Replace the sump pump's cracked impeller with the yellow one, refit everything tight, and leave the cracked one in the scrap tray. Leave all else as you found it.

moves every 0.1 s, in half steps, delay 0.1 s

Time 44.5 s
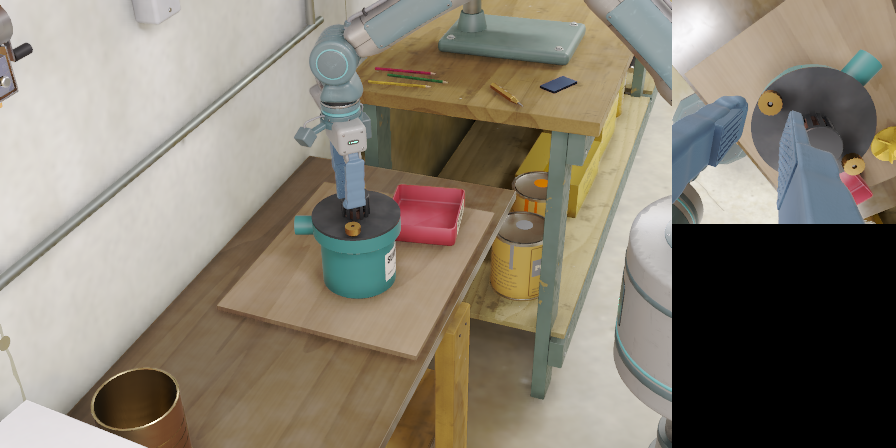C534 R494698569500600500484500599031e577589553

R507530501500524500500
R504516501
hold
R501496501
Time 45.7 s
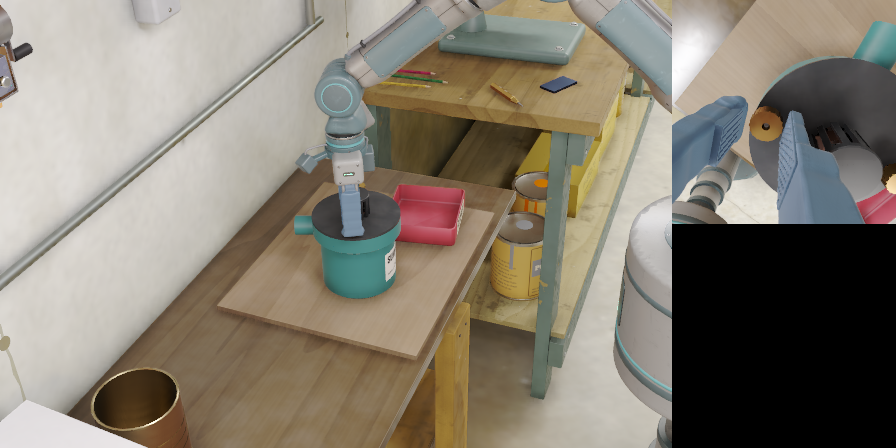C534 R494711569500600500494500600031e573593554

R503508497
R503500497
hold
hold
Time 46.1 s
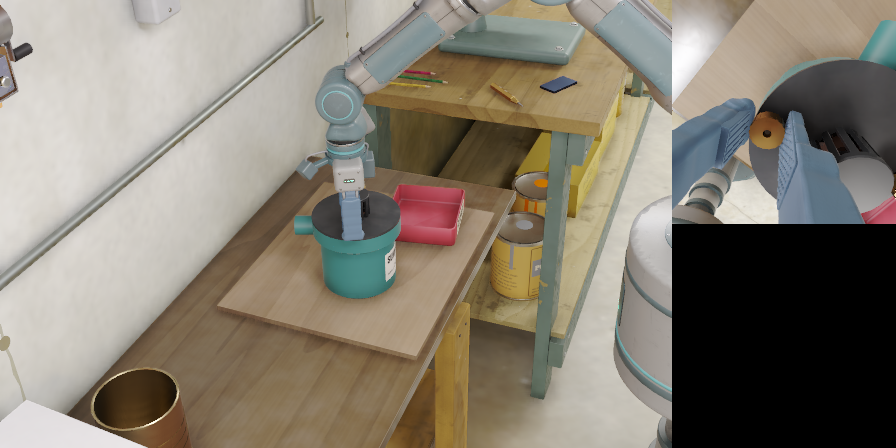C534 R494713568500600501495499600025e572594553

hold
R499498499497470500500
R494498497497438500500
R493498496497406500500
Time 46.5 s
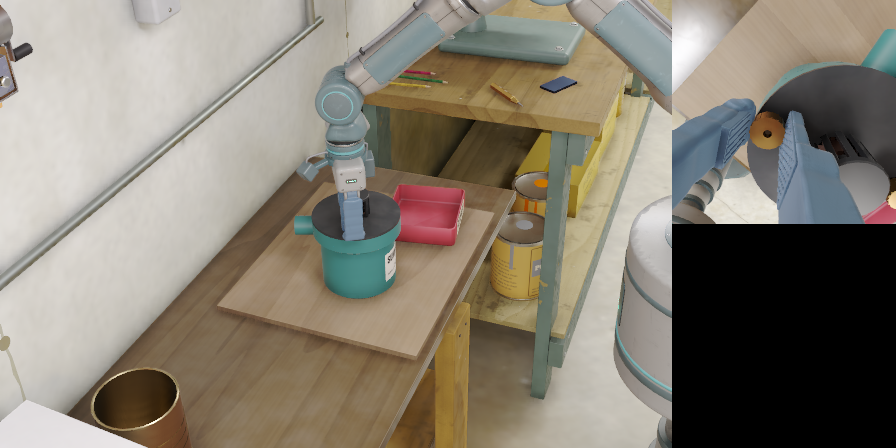C534 R494713568500600501481499598025e572594553

R490498493497388500500
R492498490496378499500
R494498489496378499500
R498498487496378499500
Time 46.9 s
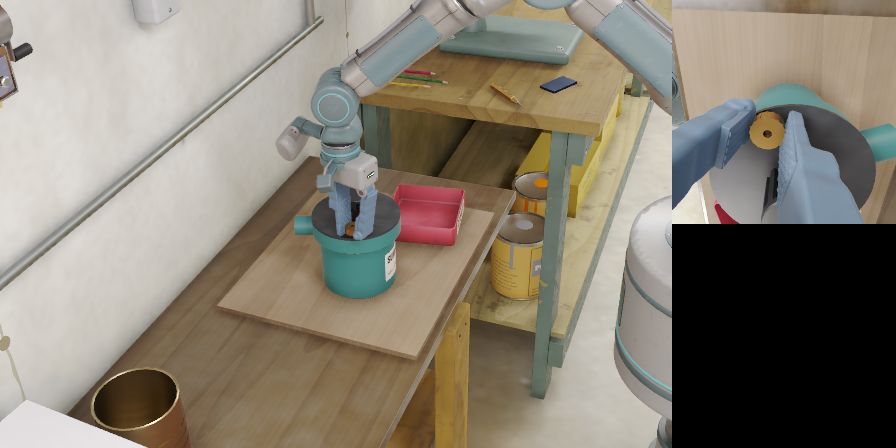C534 R492713567500600501416499555025e571595552

R499498486496378499500
R504498487497378497500
R506498487497378497500
R508498488497378497500
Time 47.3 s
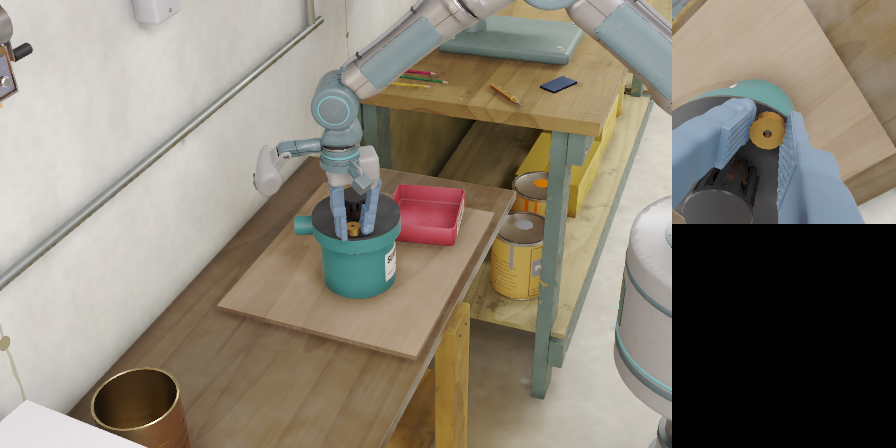C534 R492713564499600501408499460025e571595551

R511498491497378497500
R512498492499378499500
R512498495500376497500
R515498498500376497500
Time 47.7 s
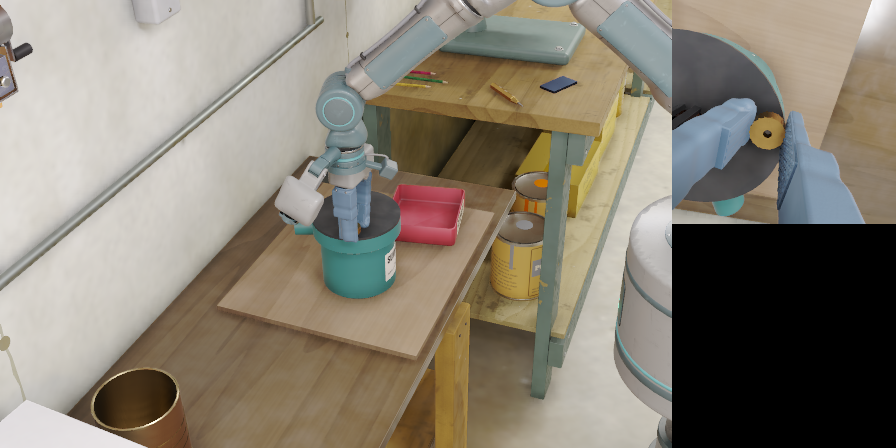C534 R494713562499600500462500407025e572594550

R516498501500378497500
R514498505500378497500
R513498506499378499500
R510498509499378499500
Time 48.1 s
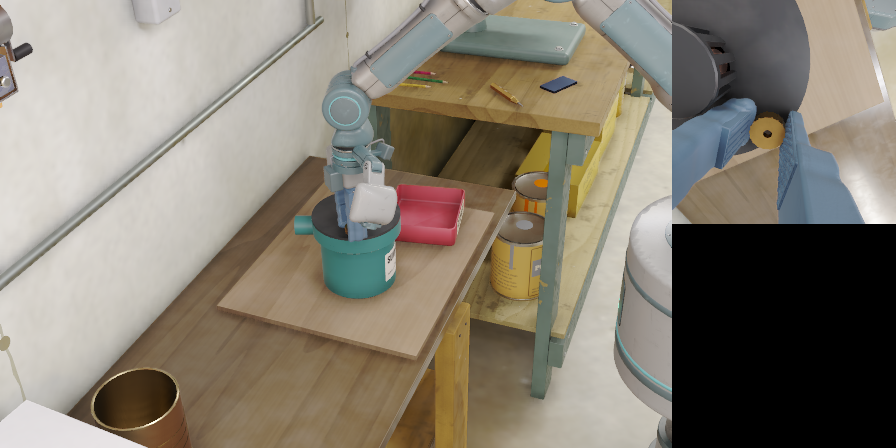C534 R497713562499600500548500412024e573593551

R509498511499378499500
R506498511499376499500
R505498512499376499500
R502498513499378499500
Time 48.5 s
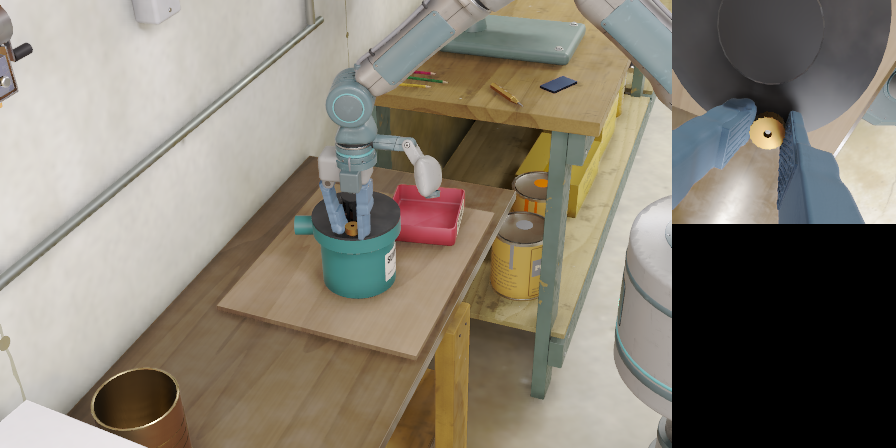C534 R498713565499600500598501482024e574592552

R499498513499378499500
R495498512500378500500
R493498510500380500500
R493498507500398500500
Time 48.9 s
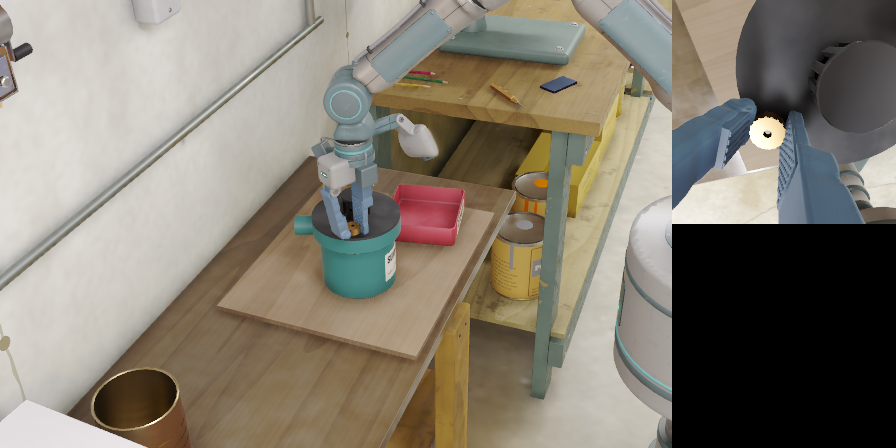C534 R497713567500600499577501564024e574592553

R493498505500420500500
R497498503500454500500
hold
hold
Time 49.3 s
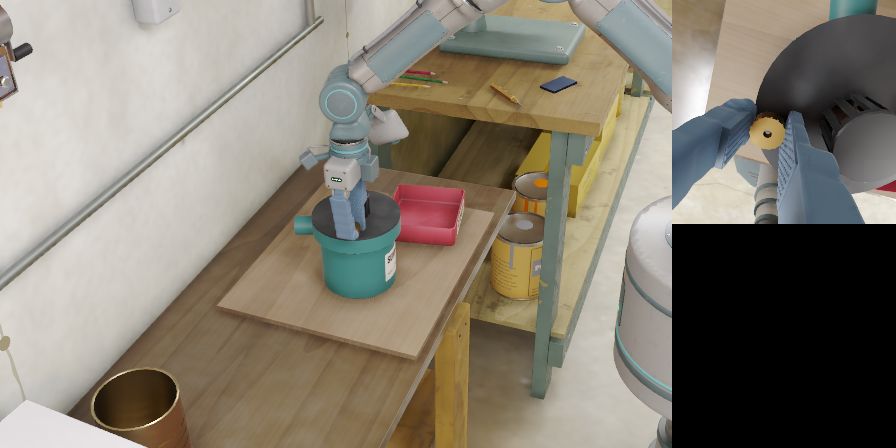C534 R496713568500600500538500593024e573594553

hold
R504498501500500500510
R506498503500500500505
hold
R504496501501506501500
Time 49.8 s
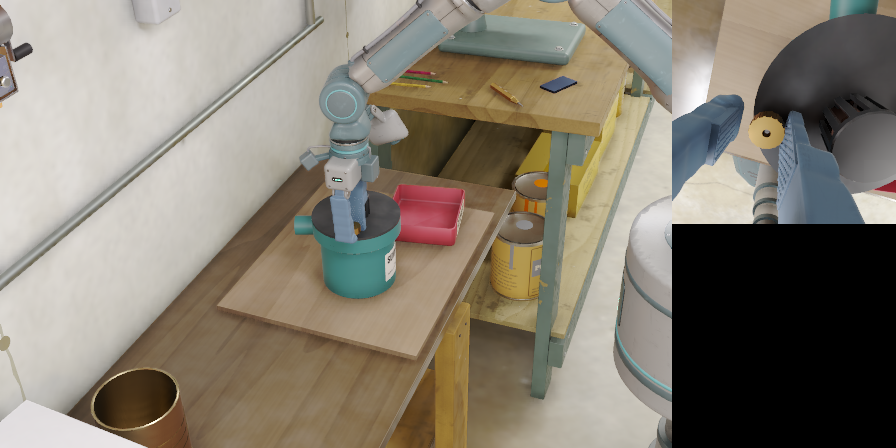C534 R496713568500600500538500593035e573593553

R506496500501530501500
R508496497500560500500
R511498494500590500500
R514498491500610500500
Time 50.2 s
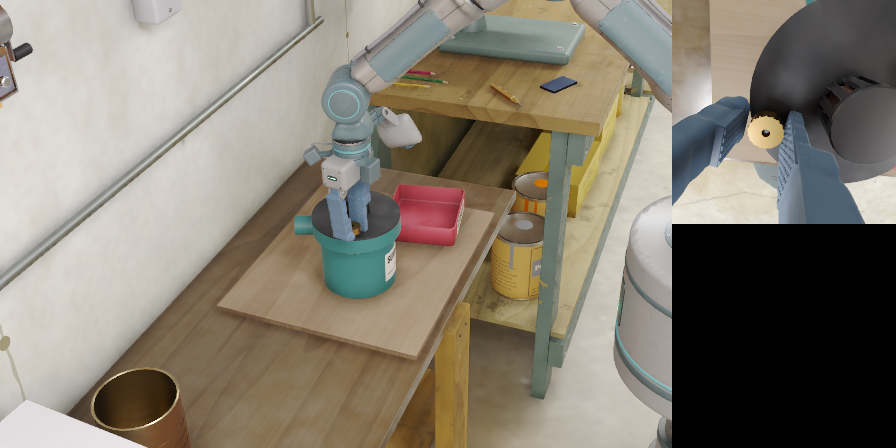C534 R497713568500600500570500571030e574593553

R512496487500620500500
R508496485500624500500
R503498484501624499500
R501498484500622500500
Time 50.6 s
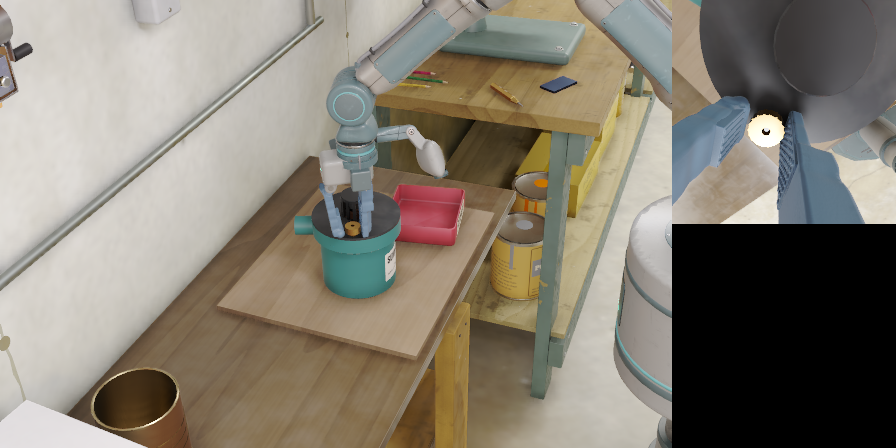C534 R498713565500600500600500492030e574592552

R498498487500622500500
R495498488500622500500
R491498489500624500500
R488498492500624500500
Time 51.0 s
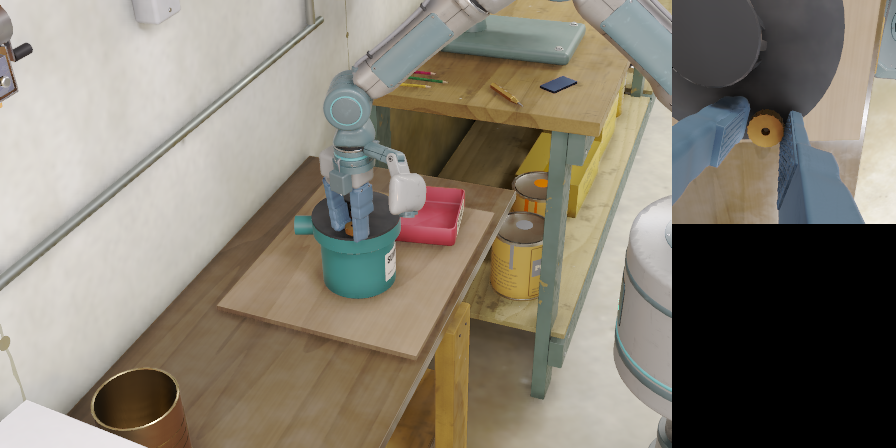C534 R497713562500600500557500418030e573593550

R487496496501622501500
R487496499501622501500
R487496502501622501500
R489498506501622501500
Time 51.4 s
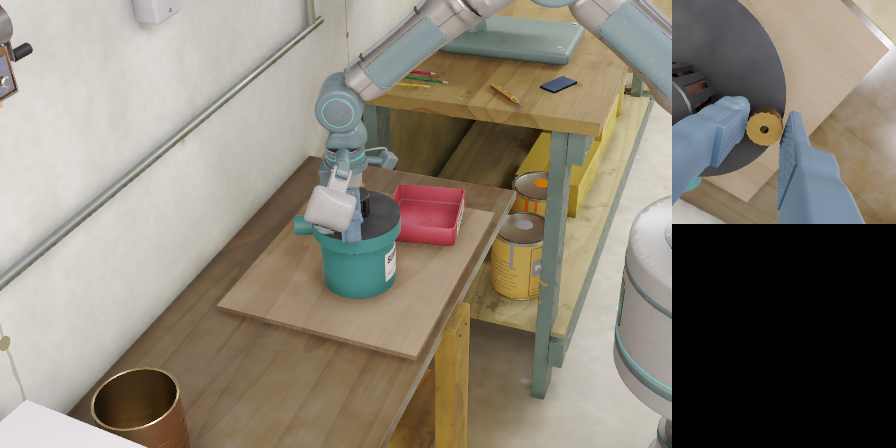C534 R494713561500600500483500401030e572594550

R491498510501622501500
R492496512500624503500
R495496514500624503500
R497496516501622501500
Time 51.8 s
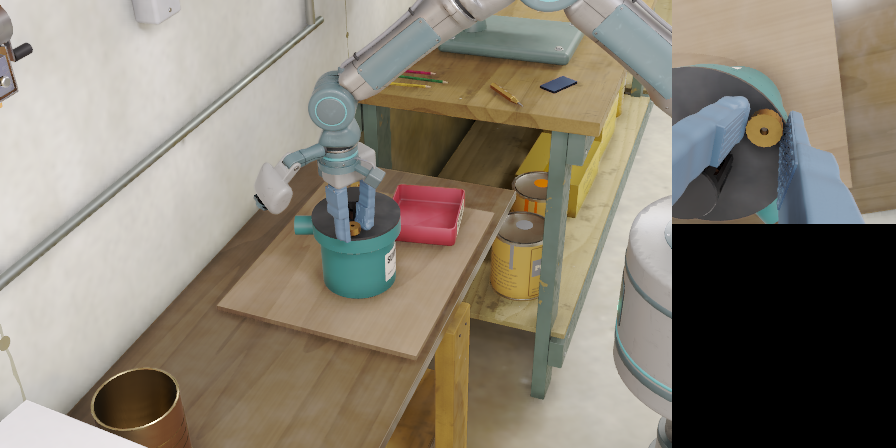C534 R491713564500600500408500461030e570596551

R499498516501622501500
R502498515501622501500
R508498515500622500500
R512496514501622499500
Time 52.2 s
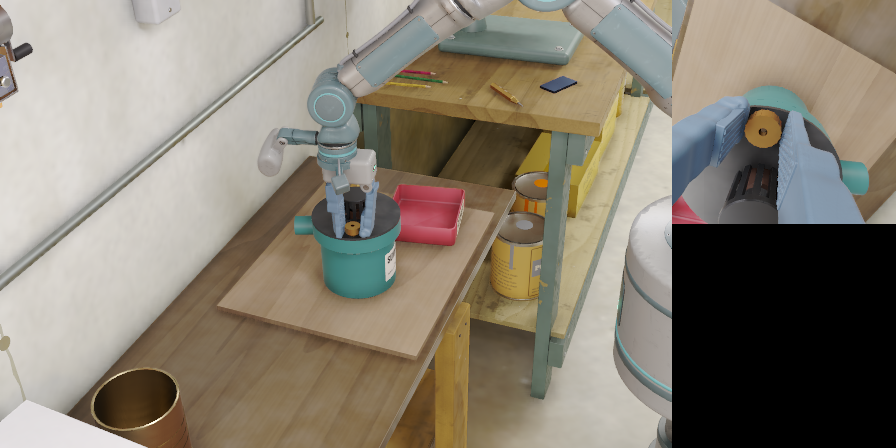C534 R491713567500600500411500546030e570596553

R515496511503622500500
R515496508503620500500
R514496505501604501500
R513498501500580500470
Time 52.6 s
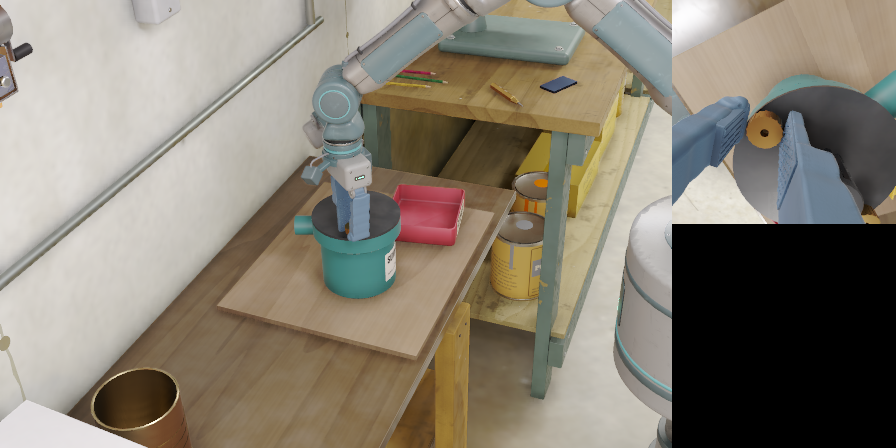C534 R494713569500600500475500597030e572595554

R510498498500546500500
R506498497
hold
R501498499499494499500
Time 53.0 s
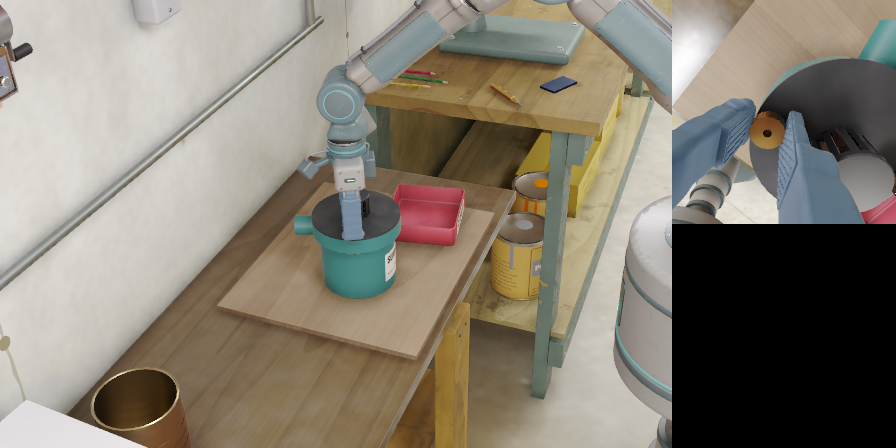C534 R494713568499600501495499600024e572594553

R499498499499470499500
R497498497499440499500
R494498495497408500500
R493498493497388500500
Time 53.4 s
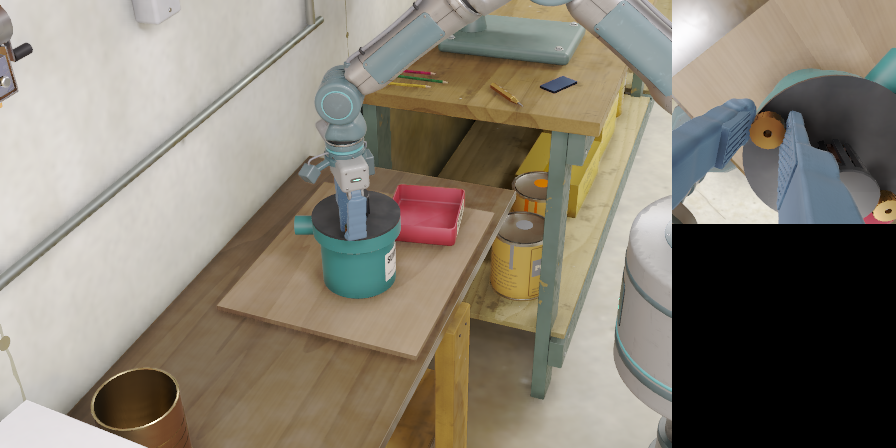C534 R494713568500600501466499594024e572594553

R494498492499380499500
R495498490497378497500
R499498489497378497500
R501496487497378497500
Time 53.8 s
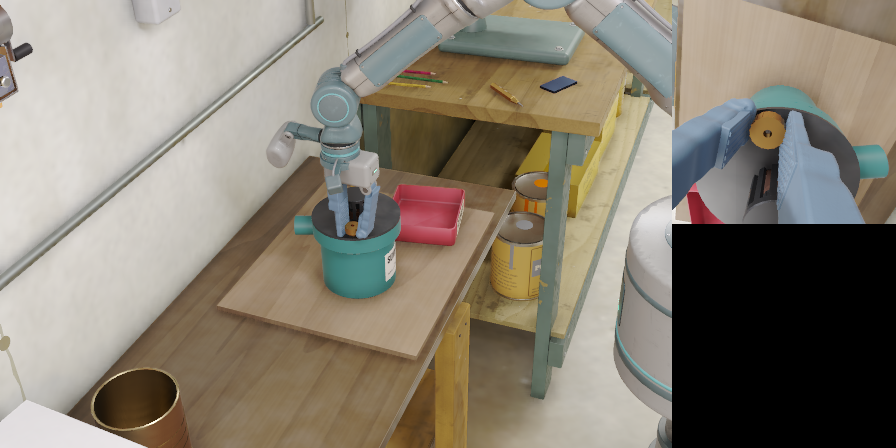C534 R492713566499600501406499535024e571595552

R502496489497378497500
R505496488497378497500
R508496491499378499500
R511496491499376499500
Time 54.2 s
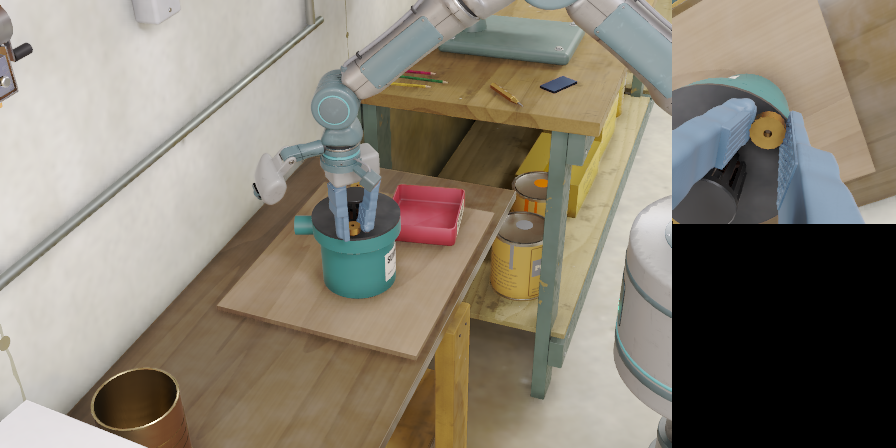C534 R492713563499600500419499441024e571595551

R511496494499376499500
R512496495499378499500
R513496498499378499500
R513496501500378497500
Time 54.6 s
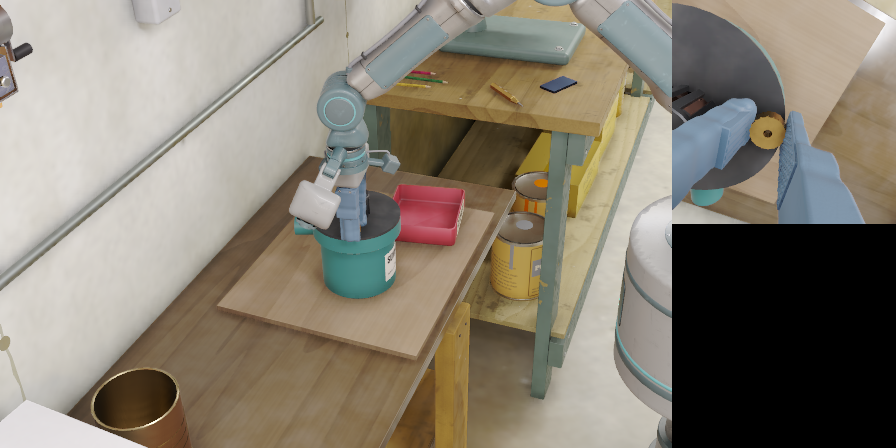C534 R494713562499600500483500401024e572594550

R513496504500376497500
R512496505499376499500
R510496509499378499500
R508496510499378499500
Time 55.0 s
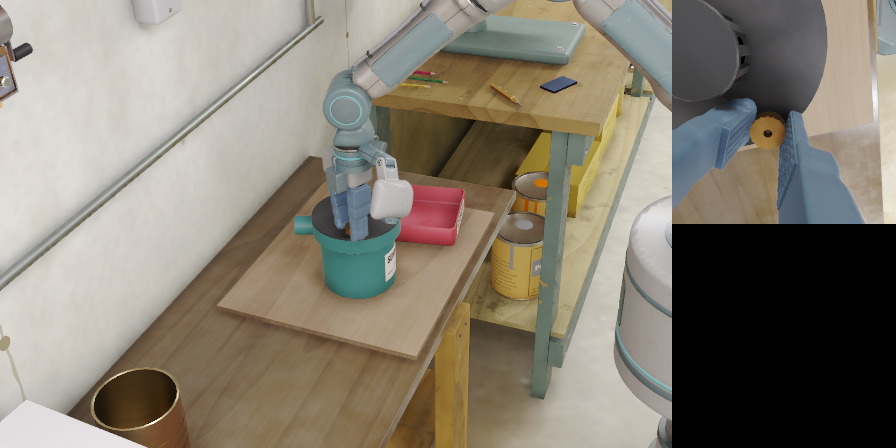C534 R497713563499600500574501433024e574592551

R506496511499378499500
R503496511499376499500
R501496511499376499500
R498496511499378499500
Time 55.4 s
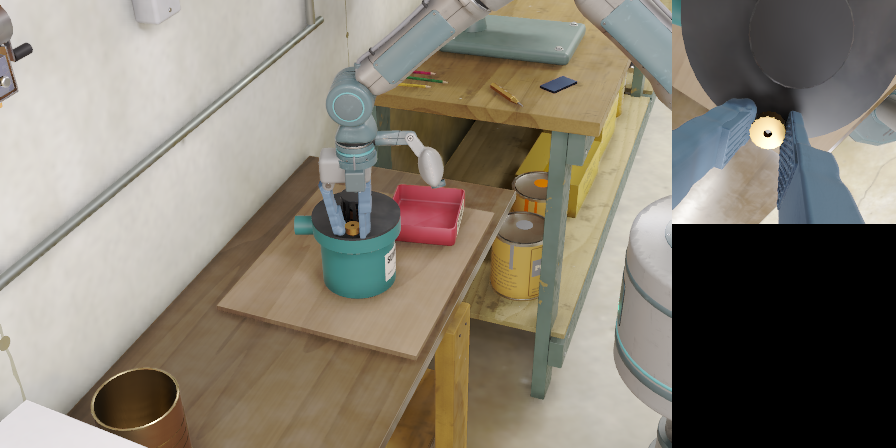C534 R498713565499600500600501504024e574592552

R496494510500378500500
R495492509500380500500
R495490506500398500500
R494488503500420500500
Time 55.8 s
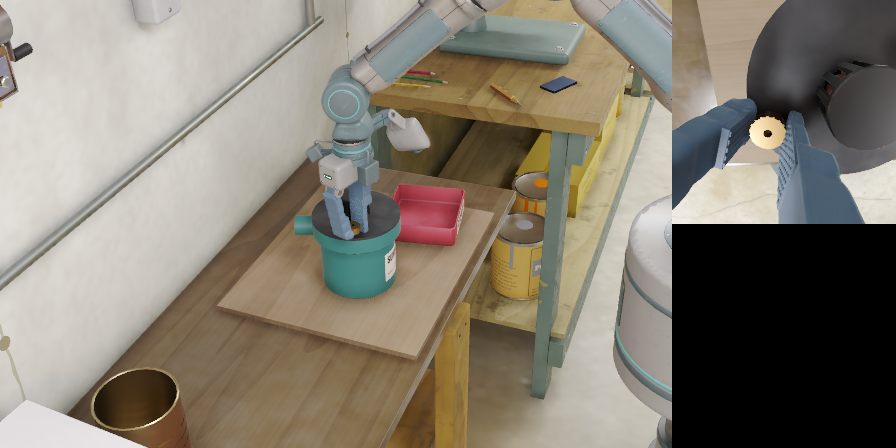C534 R496713568500600500556500583024e573593553

R499488501500454500500
R500488500
hold
hold
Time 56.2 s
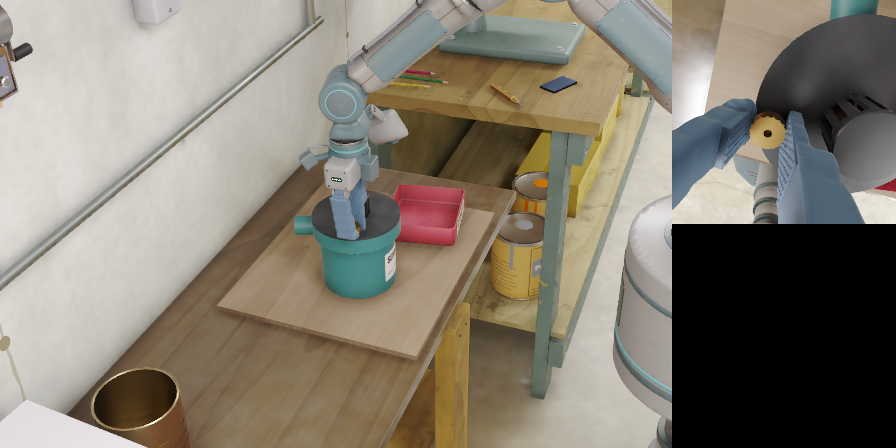C534 R496713568500600500538500593024e573593553

R504492501501500501510
R504496504501500501505
hold
R503498503500506500500
R504498498500530500500
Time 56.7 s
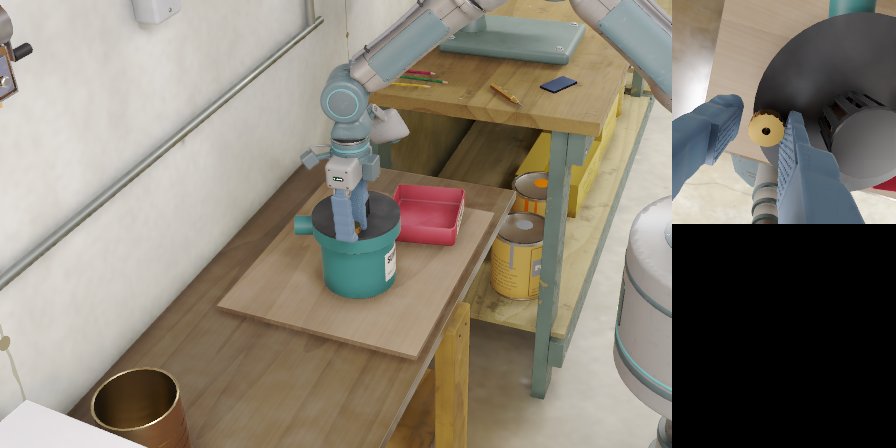C534 R496712568500600500538500593029e573593553

R508498497500560500500
R511496494500590500500
R514496491500612500500
R511498488501622501500
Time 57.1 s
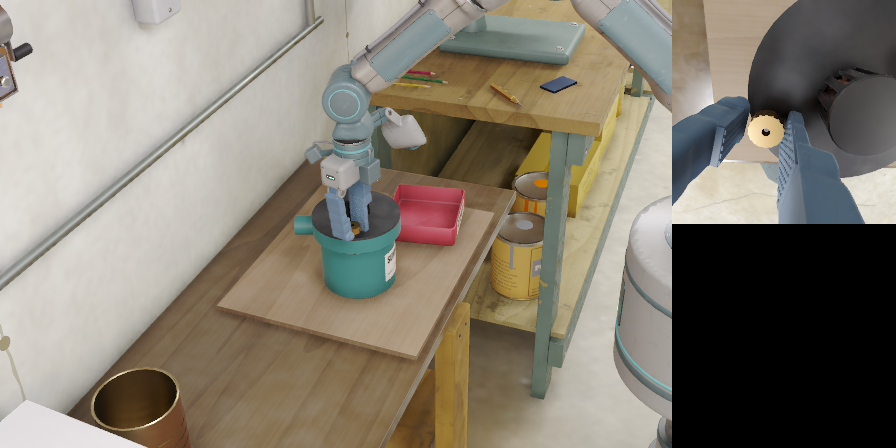C534 R497712568500600500570500572029e574592553

R508498485501624501500
R503498484500622500500
R501498484500622500500
R496498486500622500500
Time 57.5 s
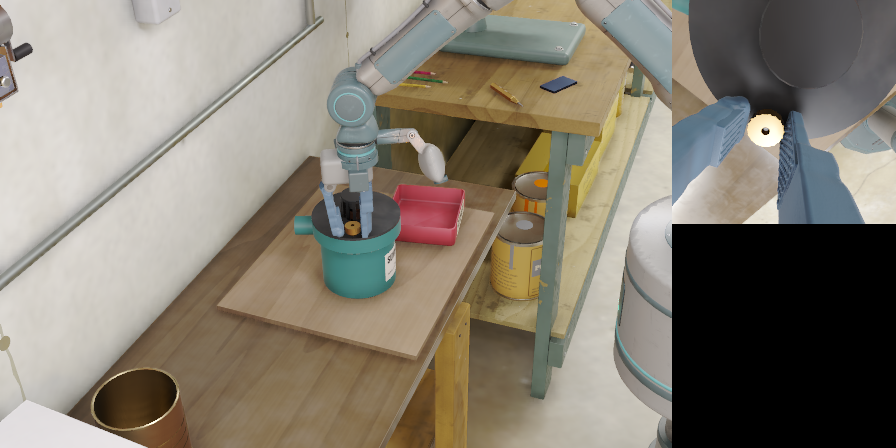C534 R498713564500600500598500481029e574591551

R495496488500624500500
R492496490500624500500
R490498493500622500500
R487498496500622500500
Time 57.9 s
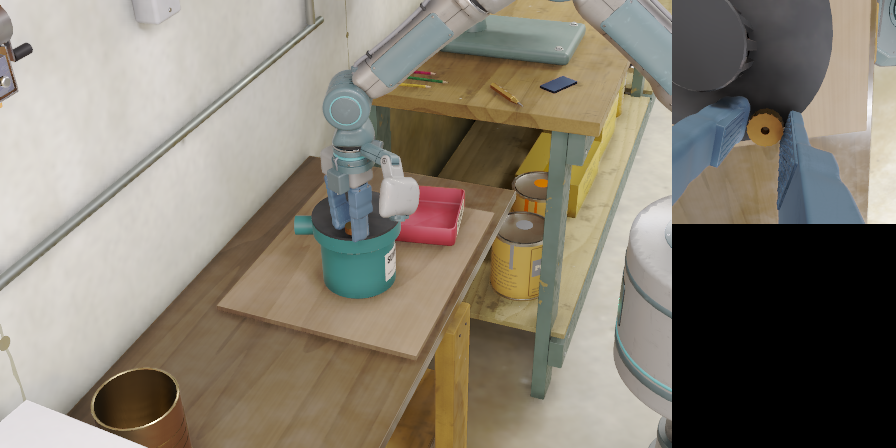C534 R496712562500600500547500412029e573593550

R487496499500622503500
R487496502501622501500
R488496505501622501500
R489498509501624501500
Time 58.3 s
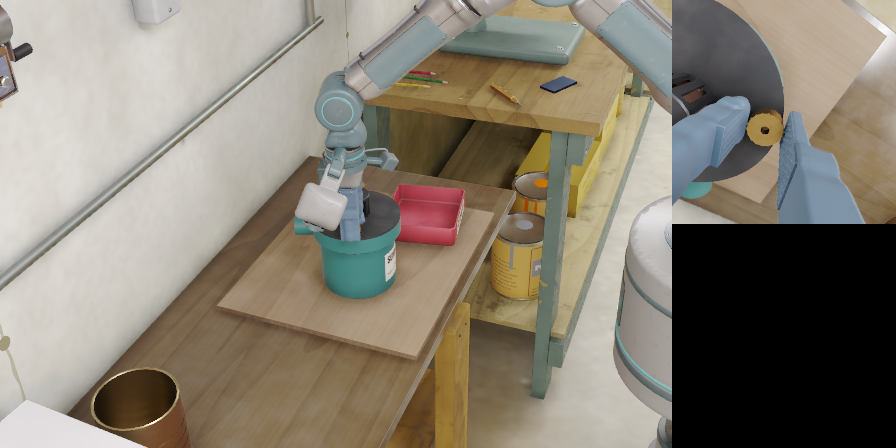C534 R493712562501600500462500407029e571595550

R492498512501624501500
R495498514501622501500
R497496516501622501500
R499496516501622501500
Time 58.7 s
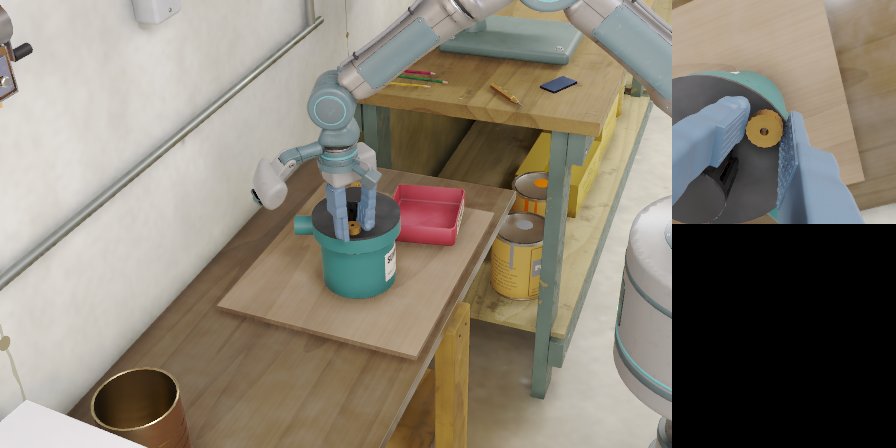C534 R491713564501600500408501461029e570596551

R505496515501622501500
R508498515501622501500
R512498514501622501500
R513498512501622501500
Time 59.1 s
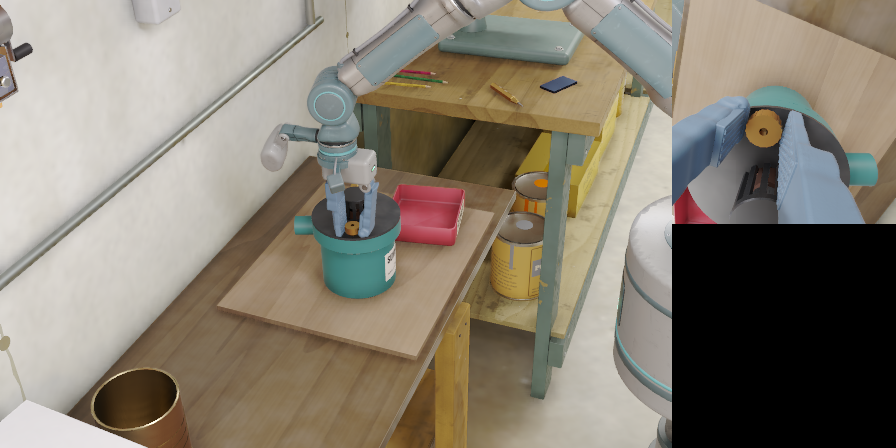C534 R491713567500600500411500546029e570596553

R515496508501620499500
R514496505501604499500
R513496501501580499471
R510496498500546500500
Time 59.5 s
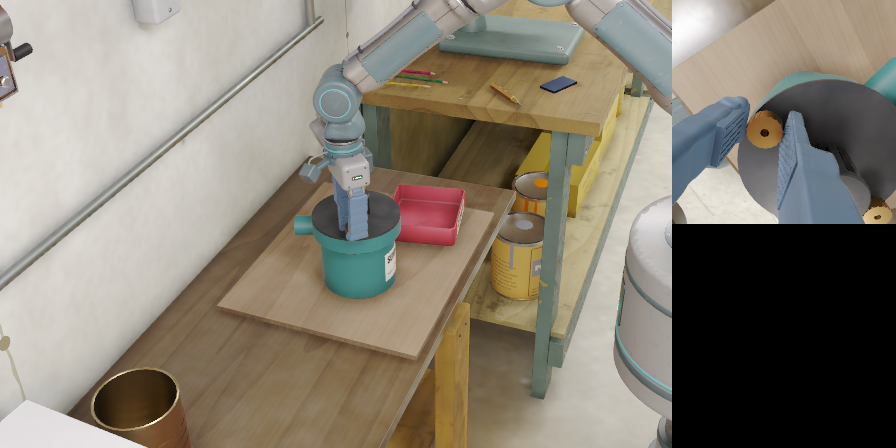C534 R494713569500600500475500597029e572595554

R506498497
hold
R503496500500494500500
R500496500500472500500
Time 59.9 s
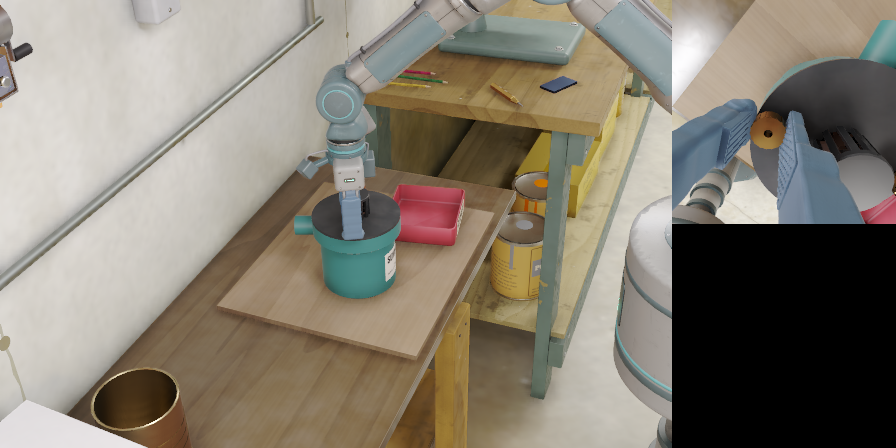C534 R494713568500600500495500600024e572594553

R497496497497444500500
R494496497497416500500
R494496495497398500500
R494496492497388500500
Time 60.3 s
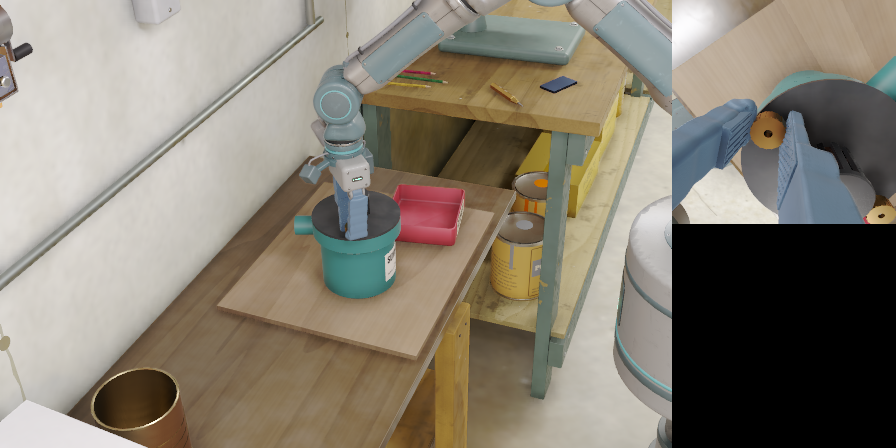C534 R493713568500600501460500592024e572595553

R494496492497386500500
R498496490497386500500
R498496490497388500500
R501496490496388499500
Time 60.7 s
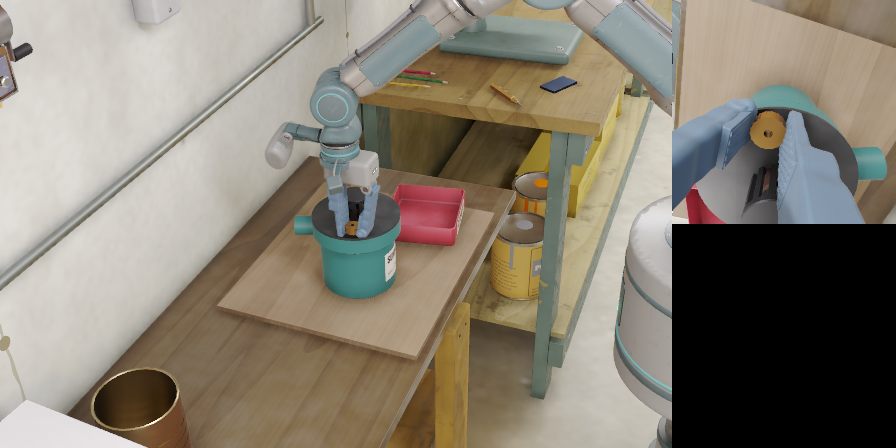C534 R492713566500600501406499533024e571595552

R504496490496386499500
R507496490497386497500
R508496491499386499500
R510494492499386499500
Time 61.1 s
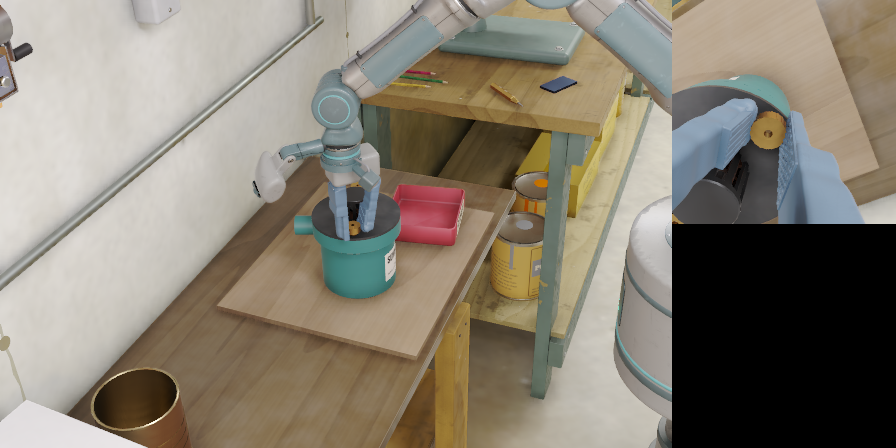C534 R492713564499600501411499454024e571595551

R511492494499390499500
R510490495500406497500
R507488498500426497500
R506488500499456499500
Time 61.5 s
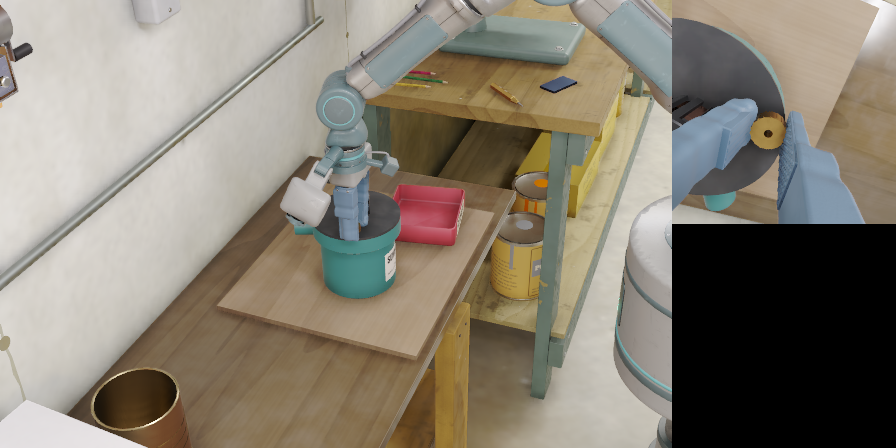C534 R494713562499600500474500403024e572593550

hold
hold
hold
R503490500500474500500
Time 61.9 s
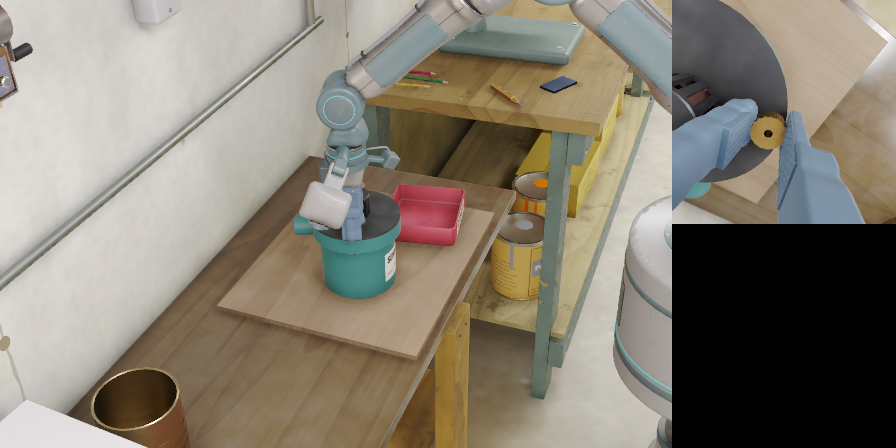C534 R495712562500600499487499401023e573593551

R507492501500444500500
R509492502500416500500
R510492504500400500500
R510492507500390500500
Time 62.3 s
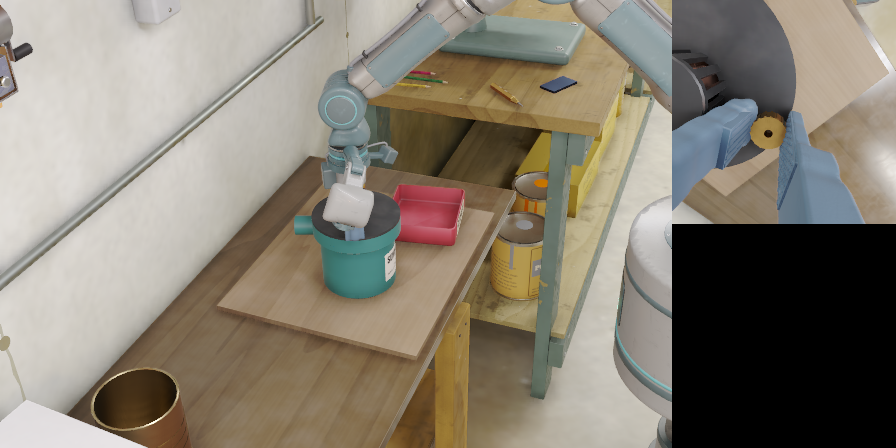C534 R496712562500600500521500402023e573593551

R509492508500388500500
R508492510499388501500
R506492511499388501500
R503492511499388499500
